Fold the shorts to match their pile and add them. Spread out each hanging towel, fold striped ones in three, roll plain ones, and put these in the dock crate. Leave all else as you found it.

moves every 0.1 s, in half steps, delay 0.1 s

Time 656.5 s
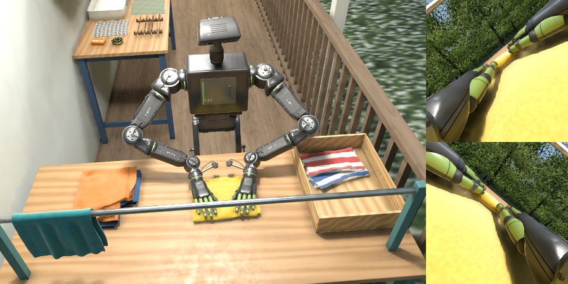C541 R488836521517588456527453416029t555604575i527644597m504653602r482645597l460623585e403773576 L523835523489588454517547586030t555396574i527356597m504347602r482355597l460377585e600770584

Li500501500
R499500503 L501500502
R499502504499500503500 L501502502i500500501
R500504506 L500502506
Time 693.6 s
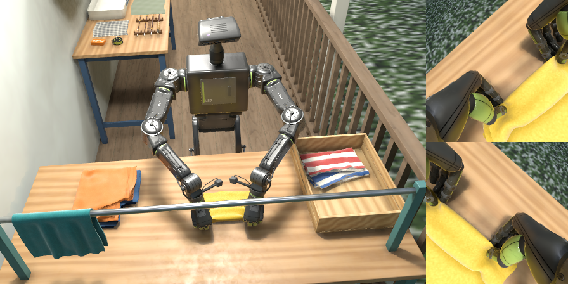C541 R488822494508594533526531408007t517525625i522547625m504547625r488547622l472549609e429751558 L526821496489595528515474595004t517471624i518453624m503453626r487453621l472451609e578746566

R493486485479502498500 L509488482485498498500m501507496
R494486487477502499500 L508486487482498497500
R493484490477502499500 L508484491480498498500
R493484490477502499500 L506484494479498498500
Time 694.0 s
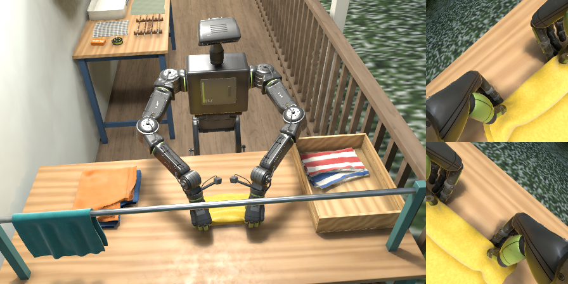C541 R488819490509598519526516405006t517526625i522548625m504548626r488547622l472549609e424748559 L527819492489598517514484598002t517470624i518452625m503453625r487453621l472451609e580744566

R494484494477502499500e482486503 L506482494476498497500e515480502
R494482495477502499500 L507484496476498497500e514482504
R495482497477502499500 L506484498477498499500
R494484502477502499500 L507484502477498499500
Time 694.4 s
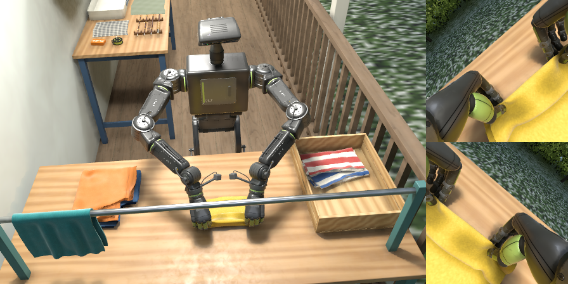C541 R488816488511599502525500403006t517527625i522548625m504548626r488547622l472549609e420746560 L527816490490600501513501599002t517469624i518451625m503453625r487453621l472451609e584740568

R495482504477500499500 L506482505479500498500
R494484506479500500500 L507484508479500498500
R494484506479502498500 L505484509477498499500
R494484508477502499500 L505486509477496499500
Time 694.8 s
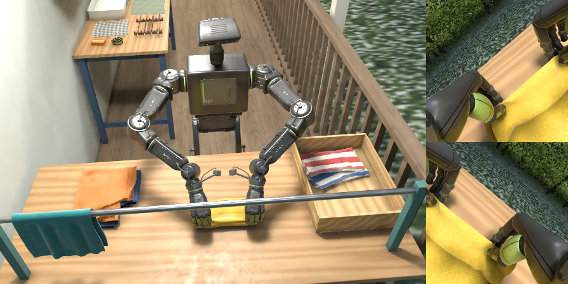C541 R488813488511598486524484404006t517527625i522549625m504548626r488547622l472549609e415748562 L527812490490598484513517598002t517469624i518451625m503453626r487453621l472451609e589742570

R495486510477502499500 L505486509478498496500i502514494
R493484511477502499500 L505484511478498496500
R492484515477502499500e481514512 L503484516477498499500e521516512
R493484519477502499500 L505484522477498499500
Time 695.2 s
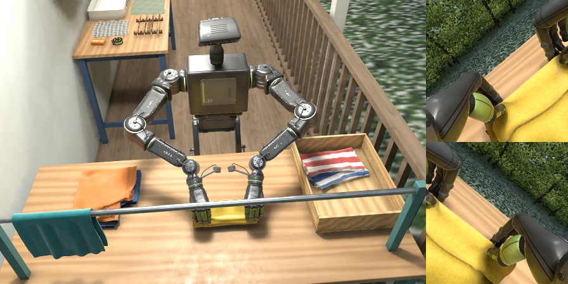C541 R488810489513595470523468408006t517527625i522549625m504548626r488547622l472549609e410752564 L527809491492595468512532594002t516468624i517451625m502453626r487453621l472451609e593745572

R493486523477502499500 L506488525479498498500
R494490527479502498500 L504490526479498498500
R494492527481502500500 L503492529479498498500
R492494528481502500500 L503496529481498500500
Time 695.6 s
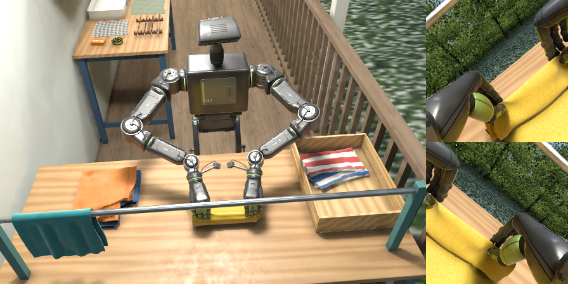C541 R488808494513588455522453414006t517527625i522549625m504548626r488547622l472549609e407757567 L527807496493588454511547588001t517468624i517450625m502453626r487453621l472451609e597751575

R492496528483502499500 L503496529483498499500
R494496527485502498500 L504496528485498498500
R494498527485502498500 L503498530487498498500e509514510
R492500530485502500500 L503500529487498498500e506510506
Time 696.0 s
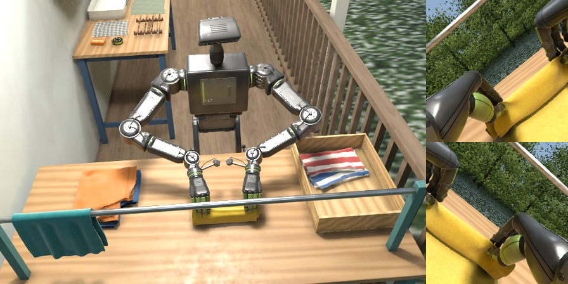C541 R487807499514583446520444420006t517528625i522549625m504548626r488547622l472549609e404762570 L527806501493582444511557582001t517468624i517450625m502453626r487453621l472451609e599755578

R492502530487500500500 L503504529487498500500
R494504527487500500500e493514511 L504506526487498500500
R493508525487502500500t500525492e496512508 L504508526489500499500
R495510525489502499500e497518509 L504510526489500499500
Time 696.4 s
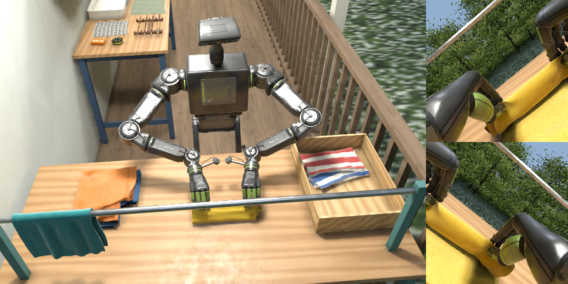C541 R487808505514577438520437425006t517528625i522549625m504548626r488547622l472549609e403765572 L526808507494577437511564576001t517468624i517450625m502453626r487453621l472451609e600759579

R495510525491502499500e495520512 L504512526491498499500
R493512523492502500500e495516510 L503512524494498500500
R494514523494500500500 L503512522494498500500
R494514521496500499500 L503514522
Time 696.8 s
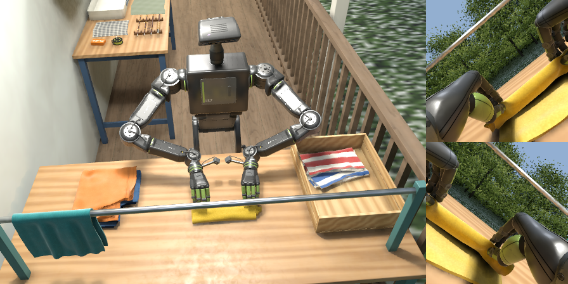C541 R486811510514574434519432429006t517528625i522549625m504549626r488547622l472549609e402769575 L526810512494574433510568573001t517468624i517450625m502453626r487453621l472451609e600763581

R494510514 L503512518496500499500
R495508510496502501500 L504510511
hold
hold
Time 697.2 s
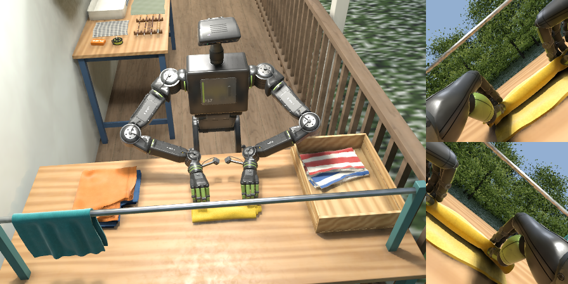C541 R486814513514572432519431430006t517528625i522549625m504549626r488547622l472549609e402771576 L526813515494572431511569571001t517468624i517450625m502453626r487453621l472451609e600765582

hold
R497500505 L504500505
R498502507 L502502508
R498504507 L500502508
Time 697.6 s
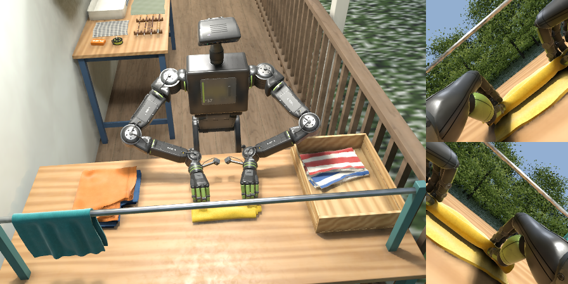C541 R486815513514572432519431430006t517528625i522549625m504549626r488547622l472549609e403772576 L526814515494572431511569571001t517468624i517450625m502453626r487453621l472451609e600766582

R498504507 L500502506499500498500
R498504507 L502504506
R499504504 L502504506
R499502504
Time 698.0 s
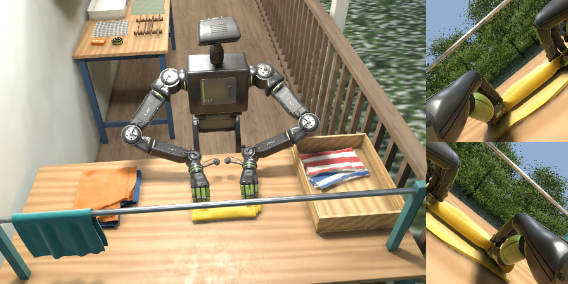C541 R486816514514572432519431430006t517528625i522549625m504549626r488547622l472549609e403773576 L525815516494572431511569571001t517468624i517450625m502453626r487453621l472451609e600767582

L503500503
hold
hold
hold
R497502505511498501500t500524492i498487494m500493496r500501500l500501500 L502502508511500501500t501482494m502506497r500499501
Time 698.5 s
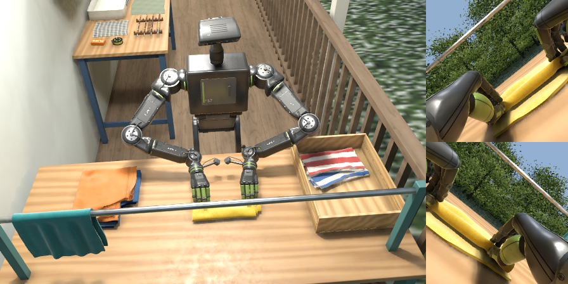C541 R486816515514572432519431430006t517528625i522549625m504549626r488547622l472549609e403773576 L526815517494572431511569571001t517468624i517450625m502453626r487453621l472451609e600767582

R497504509520498502500t499513496i499499499m499504499r499509501l497509502 L504504511520500502500t500492497i503504498m501495499r499490502l497492502
R496500508524498503500t498496499i499519502m499522501r499522502l498523502 L505500509523500501500t499509501i504485502m500477502r499476502l497479502e509472495
R497498505526498502500t497485500i498528501m500529500r499531500l500531500 L504498507525500501500t498520501i503472501m500466501r500472500l501467500
R497496503526498502500t497480500i499525499m501524499r501523499 L504494505525502501500t497523501i502470499m501474500r500475499
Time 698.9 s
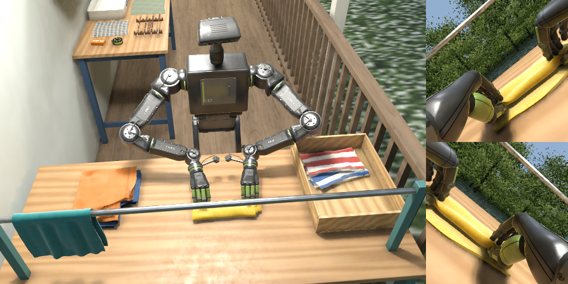C541 R486818516513582445521443420025t516525624i523564627m503567627r487567624l470570611e401769575 L526817519494582443511557582025t516475624i520437627m503433628r486432623l469431612e601762582

R499492504524498503500t499485500i498519498m501515498e498466486 L501492504525502501500t499515500m502487498r501487498
R499490504523500501500t500494500i498509499r501506499l502506499 L499490503526502502500t500505500i500492499m501496498r501493499l501495499
R499490504525500501500m500503500 L499492504524502503500l500498499
R499492503525498501500 L501492504523500501500
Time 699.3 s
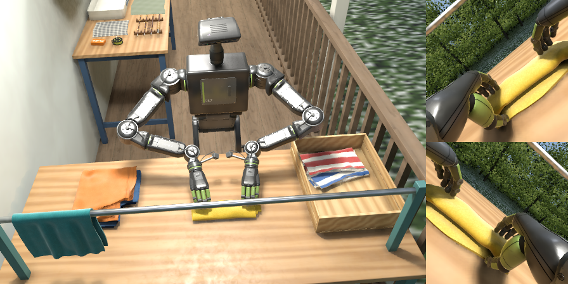C541 R485817517513591461522459411056t515511624i521582625m504582625r488581622l472584609e400762573 L527816520492591460511541591056t515489625i521418625m504419625r487418622l472416610e603756581

R501492502524498503500t500501500 L501490502525500501500
R501488502524498503500i500499500 L498488501525502501500e496462489
R503484501523498501500 L496486501523502501500e494458487
R504480499523500501500 L494482500523502501500
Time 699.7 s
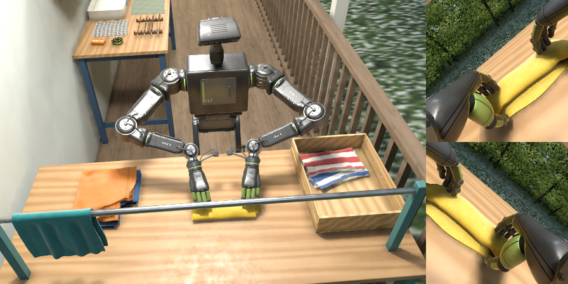C541 R485815518512597479524476406055t515512624i521582625m504582625r488582622l473584609e401756571 L526815520492597478512523596055t515489625i521418625m504418625r487418622l472416609e602749579

R507476496526500502500 L492476496523502501500
R506472486526498502500 L496472487525500501500
R504470474523498501500e519458481 L500470473525500501500
R502474460523498501500e527460479 L502472460523502501500
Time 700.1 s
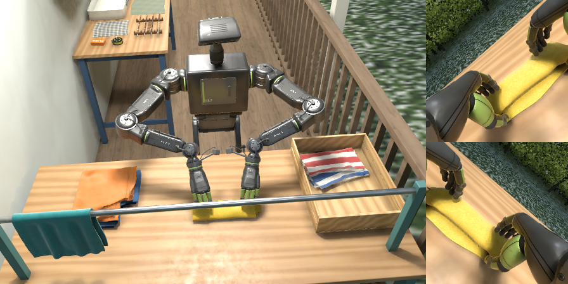C541 R487810515510599497525495403055t515512624i521582625m504582625r488582622l473584609e404748567 L525810518491600496513505599055t515489625i521418625m504418625r487418622l472416609e599740576

R502480451521498502500 L505480450521502502500
R504484446519500500500 L504486444520500502500
R505490448517500501500 L503490449515500502500
R503494468 L503492468509500501500
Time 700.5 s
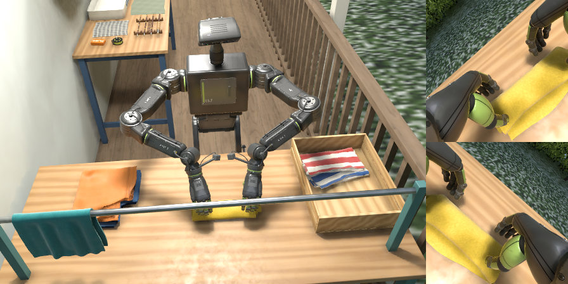C541 R487808503509599514526511404055t515512624i521582625m504582625r488582622l473584609e411744563 L526806505490599512514489599055t515489625i521418625m504418625r487418622l472416609e593737572

L501496491e490496495
hold
hold
R499498503500500500500
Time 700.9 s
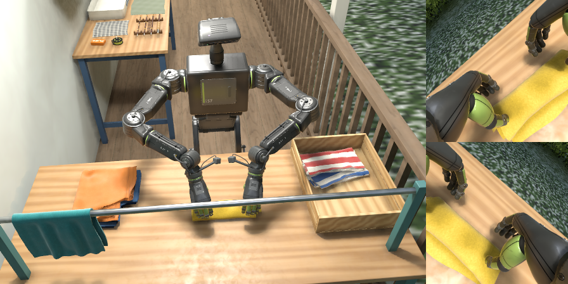C541 R487807503509599514526511404055t515512624i521582625m504582625r488582622l473584609e412744562 L526806505490599512514489598055t515489625i521418625m504418625r487418622l472416609e592736571

hold
R502502499t500505500i500495500m500495500r500495500l500495500 L500502500502500499500t500495500i500505500m500505500r500505500l500506500
R502504499503500501500 L499504498
R501510497506500500500t500505500i500495500m500495500r500495500 L499508496504500501500t500495500i500505500m500505500r500505500l500506500
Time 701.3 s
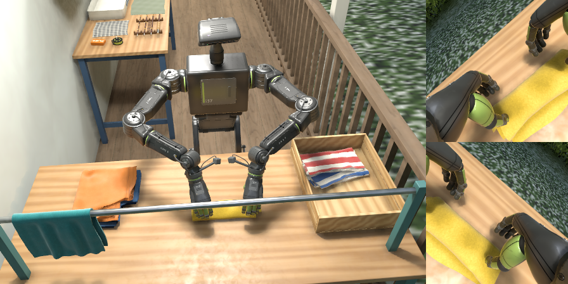C541 R487808502509599515526512404048t515515624i521578625m504578625r488578622l473580609e413744562 L526807505490599513514488598049t515485625i521422625m504422625r488421622l472420609e591737571

R503514497508500500500t500504500i500496500m500496500r500496500l500496500 L498514494509502501500t500496500i500505500m500504500r500504500l500503500
R503518495508500500500t500501500i500499500m500499500 L498518492509502501500t500499500i500501500m500501500
R502518493509500501500t500508499i500495499m500498499 L498518492509500501500t500492498i500505499m500502499
R503514495507500502500t500503500i500498500m500499500 L498514494506500500500t500496499i500502500m500501500
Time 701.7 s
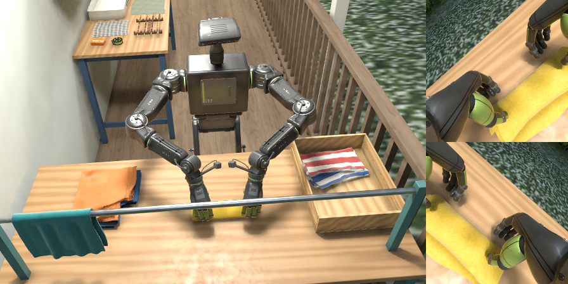C541 R488812501509597521526519405041t515519624i521575625m504575625r488575622l473577609e416746561 L526811503489597520514481597041t515481624i521425625m504425625r488425622l472423609e588740569

R503510497504500501500t500510498i500494499m500496499 L499510496506500500500t500489498i500506499m500504499
R502506499504500499500t500498500i500501500m500499500 L497506499t500502501i500499501m500500501
Li500498500
R501498502t500495501 L501498502
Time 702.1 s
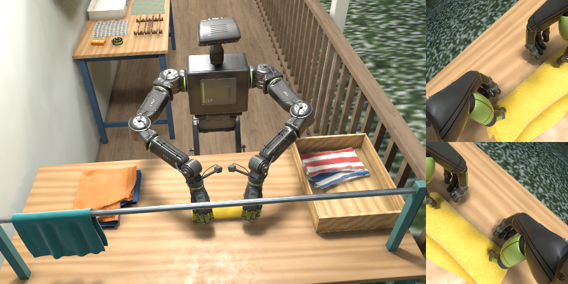C541 R488814501508597524526521406037t515521624i521573625m504573625r488575622l473576609e418748560 L525813502489597523514479597037t515479624i521427625m504426626r488425622l472423609e586741569

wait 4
R499496503
hold
hold
hold
R501502502 L499500504
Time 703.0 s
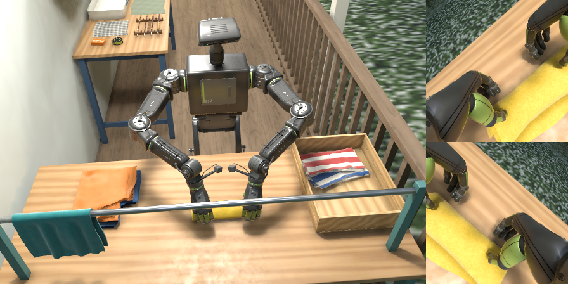C541 R488814501509597524526521406038t515520624i521573625m504573625r488575622l473576609e418747560 L525813502489597523514479597039t515480625i521426625m504426626r488425622l472423609e586741569

R501508504 L499506504
R502516506 L499514504
R499520504 L499520504
R499524504 L497524505
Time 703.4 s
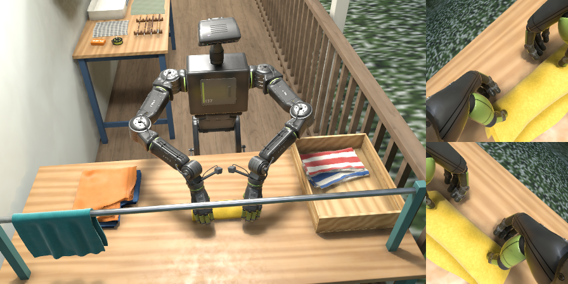C541 R488817501509597524526521406038t515520624i521573625m504573625r488575622l473576609e419749560 L525816503489597523514479597039t515480625i521426625m504426626r488425622l472423609e586743569

R499524504499500503500 L497522505
R501522504 L499522504
R502524506 L500522506
R500524506t499500500 L500518506
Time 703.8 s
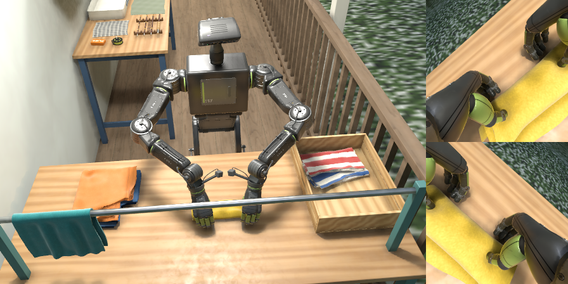C541 R489821501508597524526521406039t515520624i521573625m504573625r488575622l473576609e420752560 L525820503489597523514479597038t515479624i521426625m504426626r488425622l472423609e585746568

L499514504t500502500
Rt500500501m500501501
R499516504 L501512502t500502500
R497514505 L501510504
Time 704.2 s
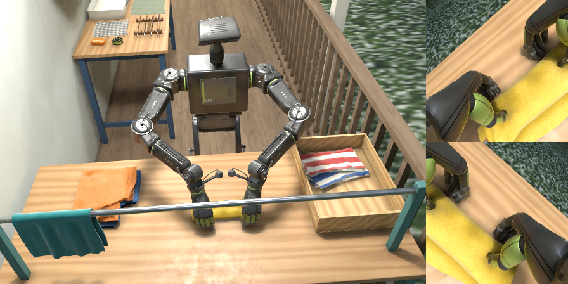C541 R489822501508597524526521406039t515519624i521573625m504573625r488574622l473576609e420752560 L525820503489597523514479597039t515480624i521426625m504427625r488425622l472423609e585746568

R497512505m500502501 Lm500499500
R497512505
R497510505t499501500m500503501 L501508504m500498500
hold
Lt499501501
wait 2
R497510505502500499500t500505500i500496500m500495500r500495500l500495500 L502508506502500499500t500496500i500504500m500504500r500505500l500506500
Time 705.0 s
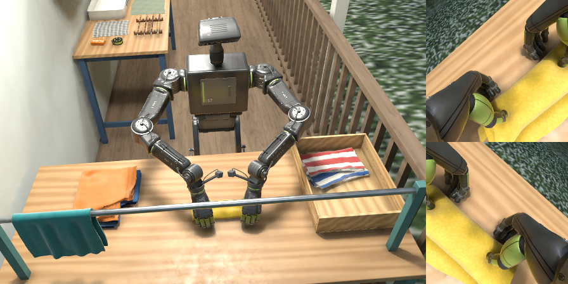C541 R489821501508597524526521406039t515519624i521573625m504573625r488574622l473576609e420752560 L525820503489597523514479597039t515480624i521426625m504426625r488425622l472423609e585746568

R497510505506500500500 L502508508504500501500
R497512505509498501500m500495500r500495500l500495500 L502508508506502500500t500496500i500504500m500504500r500505500l501506500
R498510507506498500500t499505500i500497501m500495500r500495500l500495500 L504508505506502500500t500496500i500504500m500504500r500505500l501505500
R498510507506500500500t499500500i500497500m500495500r500495500l500495500 L502508506506500500500i500504500m500504500r500505500l500505500
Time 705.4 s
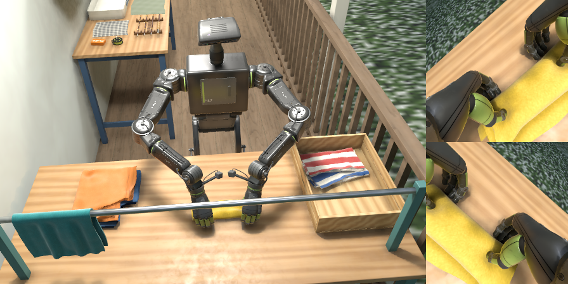C541 R488821501508595529526526407032t516521625i521570625m504568625r488569622l472571609e421752560 L525820504489596527515475596032t516477624i521430625m504430625r488430622l472430609e584746568

R498510507507500502500i500496500m500495500r500495500l500495500 L502506506508500500500t499501500i500504500m500504500r500505500l500505500
R497510505509500501500i500494500m500495500r500495500l500495500 L502506506508500500500t499502500i500504500m500504500r500505500l500505500
R498508507509500501500m500495500r500495500l500495500 L502508506506500500500i500504500m500504500r500505500l500505500
R496508508507498502500i500495500m500495500r500495500l500495500 L502506506506500500500i500504500m500504500r500505500l500505500
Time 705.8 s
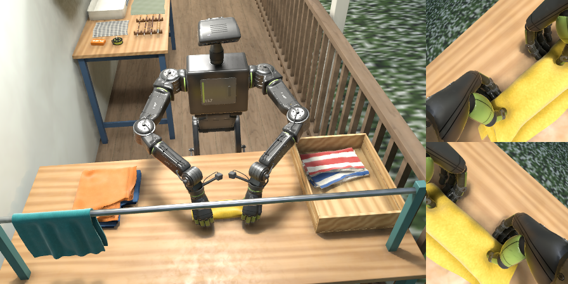C541 R488822501507594534526531409026t516522624i521564626m504562625r488563622l472565609e423753559 L525821504489594532515469594026t516476624i521435625m504435625r488437622l472436609e583747568

R496506508506498500500i500494500m500495500r500495500l500495500 L502506508508500500500i500504500m500504500r500505500l500505500
R497506505506500500500i500494500m500495500r500495500l500494500 L502506506508502500500i500505500m500504500r500505500l500505500
R497506505506500500500i500494500m500495500r500495500l500494500 L501504504506502500500i500505500m500504500r500505500l500505500
Ri500493500m500495500r500495500l500494500 L503504503504500501500i500505500m500504500r500505500l500505500
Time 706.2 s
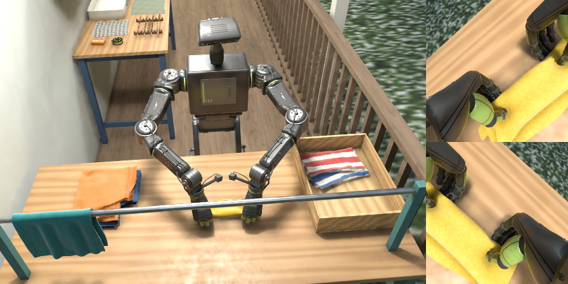C541 R488822502507592539526536411021t517521625i521558626m504556625r488556622l472558609e425753559 L525821504489592538516464592023t516478624i521439626m504440625r488443622l472442609e581748567

Ri500493500m500495500r500495500l501494500 Li500506499m500505500r500506500l500505500
Ri500492499m500494500r500495500l501494500 Li500506499m500505500r500506500l500505500
R497504505501500502500i500492498m500494500r500495500 Li500506500m500505500r500506500l501505500
Rt499509499m500498499r500496500 Li500505500m500505500r500505499
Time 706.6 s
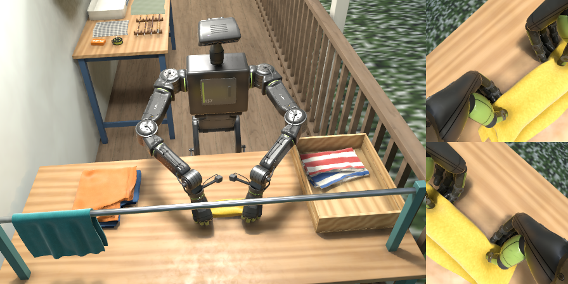C541 R488822502507591540526537411016t517520625i521552626m504550626r488550622l473551610e425753559 L525821504488591539516463592021t516480624i521444626m504445625r487449622l472448609e580748567

Rt499519497i499491497m500497498 Li500507499m500505500
Rt500527494i498488495m500496497 Li500508498m500506500l500501500
Rt501529492i498486494m500493497 Lt499493500i500505499m500502499
Rt501527492i499486494 Lt499483498i499507498m500503498
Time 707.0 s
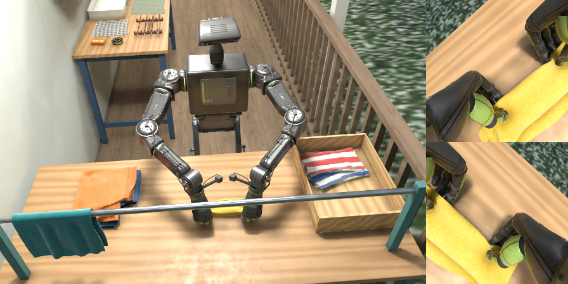C541 R488822502507591541526538411007t517526624i520548625m504548625r488547622l473549609e425753559 L525821504488591539516463592018t516482625i522448626m504450626r487453621l473451609e580748567

Rm501493497 Lt500474495i498511496m500505497
Rt500527491m502493497 Lt501468491i498516493m501509496
R499506503498500501500 L503502503497500499500
R496502501494500500500 L504500501493500498500t500471491
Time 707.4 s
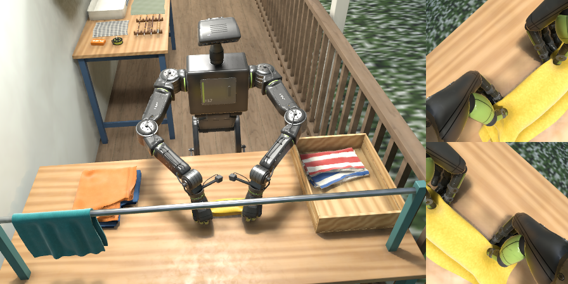C541 R488822502507591540526537411005t518527624i521547625m505547625r488547622l473549609e426753559 L525821505488591539516463592009t517476625i520452625m504452625r487453621l472451609e581748567

R496496501489500499500 L506496500489500497500m500507497
R497490503484500501500 L504488501484498497500i499514494
R497482503479500500500 L505482503480498498500m500508497
R497478503477502499500 L505480503479498498500t500473492
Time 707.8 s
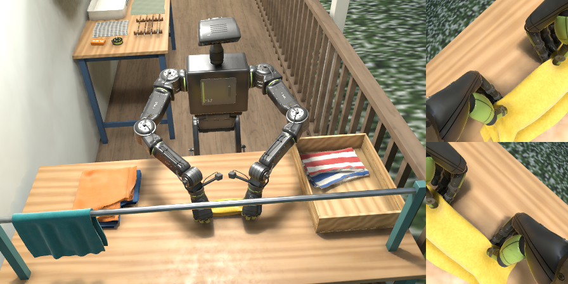C541 R488820502507594532526529408004t518528624i521548625m506547625r488547622l473549609e421751560 L525819504489595531515471595007t518473624i523451625m504452625r487453621l472451609e585745568

R497478505477502499500e471482507 L504478505479500498500t499472491e523476512
R496480508479500498500 L502478508479500498500i494512494
R496478508479500498500m499493496 L502476508477498499500t499472491
R497478509479502498500 L500478508479498498500
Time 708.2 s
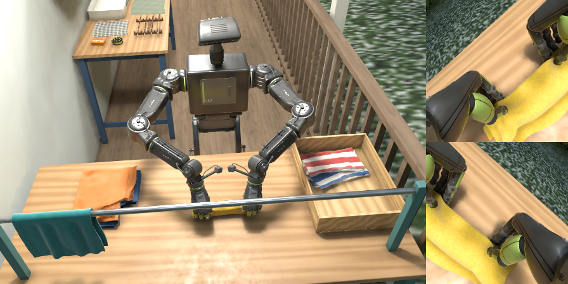C541 R488817502508598516526513404004t518529624i522548625m506547626r488547622l473549609e414748562 L526815504490598515514487598005t519473625i526454624m503454626r487453621l472451609e590741570

R499474509479502498500 L502476508479500498500i494510495
R498472507480502498500 L502474508480500498500
R498470507483500499500 L502472508481498500500
R498470507485500498500 L500468506485500500500i494511495
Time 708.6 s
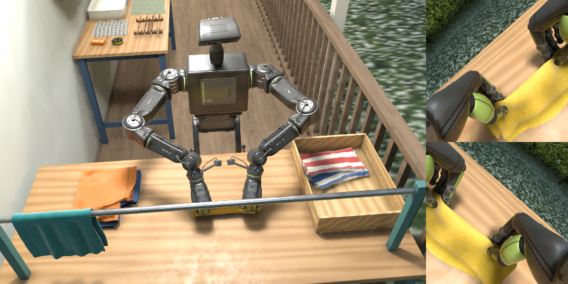C541 R488811503510599501525498403004t518529624i522549625m504547626r488547622l473549609e410747564 L526810505491600499513502599005t519473625i526453624m503454626r487453621l472451609e594740573

R498468507487500500500 L502468506489500499500
R497468505489502499500 L502468506489500499500e511486507
R497468505491502499500e492486502 L502468508489500499500i498514494e511484507
R498468507492500500500 L502468508491500499500t501473491
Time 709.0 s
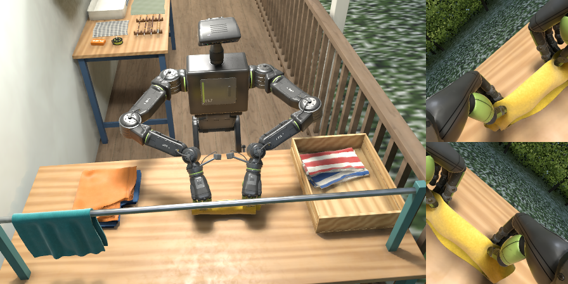C541 R488805504511599492524489404004t518529624i522549625m504547626r488547622l473549609e407746565 L525804506491599490513511599005t517472625i520451625m503453626r487453621l472451609e597737574

R497468505492500500500 L503468503491498499500
R497478505494500500500 L504478505
R497482503 L503484503496500499500
R496490501498500501500 L503490501
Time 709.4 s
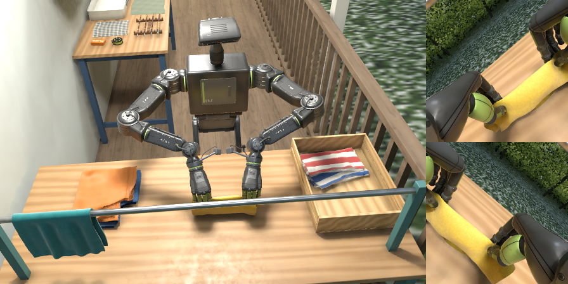C541 R488800504511598486524484404004t518530624i522549625m504547626r488547622l473549609e406744566 L525798506491598485512516598005t516472625i518451625m503453626r487453621l472451609e598735575

L503496501500500500500
hold
hold
hold
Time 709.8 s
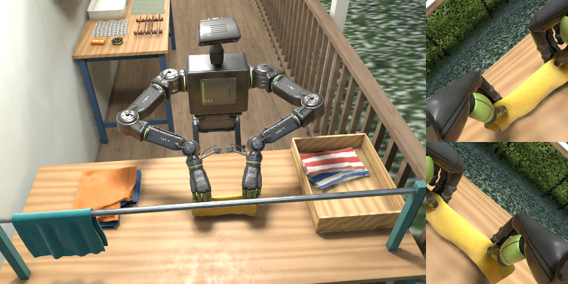C541 R488799504511598486524483404004t518530624i522549625m504547626r488547622l473549609e406744566 L525798506491598484513517598005t517472625i518451625m503453626r487453621l472451609e598735575

L503498503
hold
hold
hold
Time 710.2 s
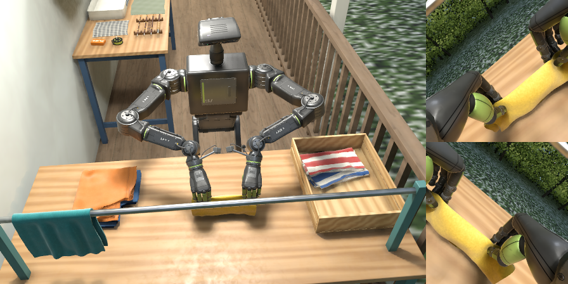C541 R488799504511598486524483404004t518530624i522549625m504547626r488547622l473549609e406744566 L525798506491598484513517598005t517472625i518451625m503453626r487453621l472451609e598735575

hold
hold
hold
R499488503 L503488501
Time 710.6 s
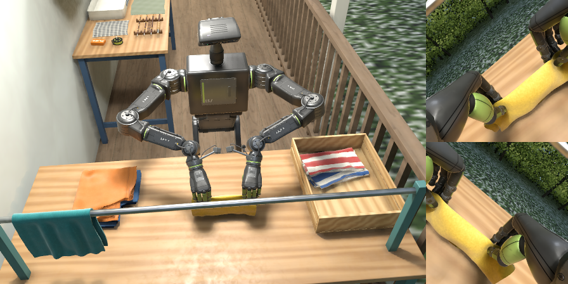C541 R488799504511598486524483404004t518530624i522549625m504547626r488547622l473549609e406744566 L525798506491598484513517598005t517472625i518451625m503453626r487453621l472451609e598735575

R499476503 L503476501
R498464501 L503464501
R498456501 L501456502
R499450503 L500450500e499470503
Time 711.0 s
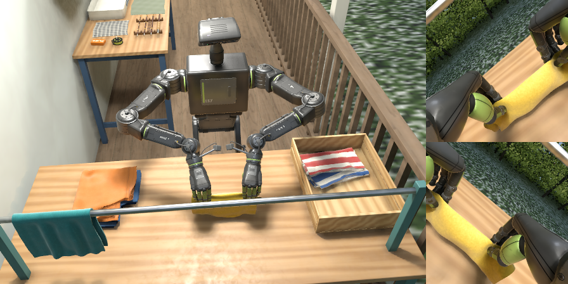C541 R488794504511598486524483404004t518530624i522549625m504547626r488547622l473549609e405741566 L525792506491598484513517598005t516472625i518451625m503453626r487453621l472451609e598732576

R499448503 L500448500e499466504
R501448502 L499448503
R501450502e506472498 L499450503
R501450502e506470498 L500450500
